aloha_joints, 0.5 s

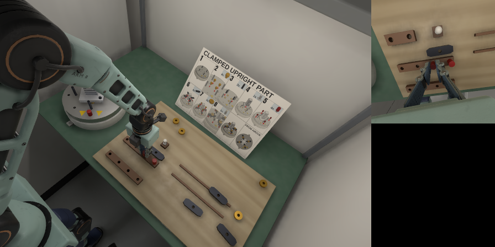R joints 2 33 1 122 -2 25 -6, 436 -7 55, 0 0 -100, 12 -99 0, 17. Torso joints 441. Base. Camera 203 -291 821, 48 27 -83, 64 -76 12
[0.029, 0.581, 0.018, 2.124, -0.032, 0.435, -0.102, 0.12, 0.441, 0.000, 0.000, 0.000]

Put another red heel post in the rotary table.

[-0.042, 0.448, 0.017, 2.162, -0.021, 0.528, -0.024, 0.00, 0.441, 0.000, 0.000, 0.000]
